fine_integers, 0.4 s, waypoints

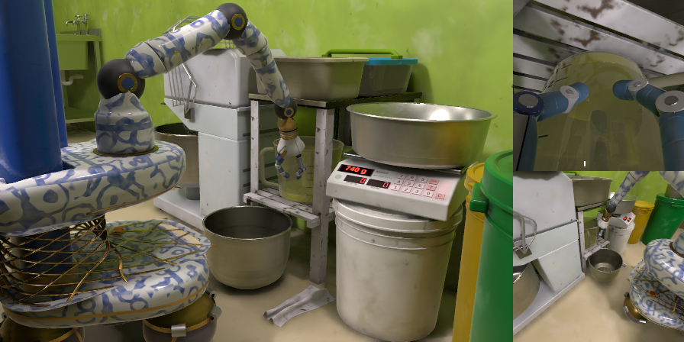R 653 -29 366, 33 13 -93, 14 97 18, 28, tips 0 -20 147, 21 12 147, -19 11 147. Camera -414 -1027 769, 64 72 -26, 75 -66 1
65343,-2887,36637,2363,27941,2218,2810,0,-2002,14656,2119,1222,14657,-1874,1088,14680

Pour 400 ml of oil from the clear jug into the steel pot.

65343,-2902,36637,2371,27921,2191,1272,0,-1188,14658,1496,805,14660,-1087,613,14688
